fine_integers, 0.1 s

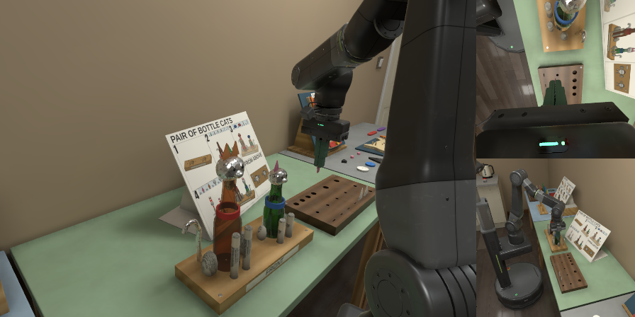R 320 -360 206, 0 0 -100, 98 -19 0, 0. Base. Camera 124 390 483, 48 -80 -35, -85 -53 5
32015,-35977,20603,24251,19919,-31,37,0,0,0

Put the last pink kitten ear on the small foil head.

34200,-31732,23344,24275,19932,52,37,-15,14,1
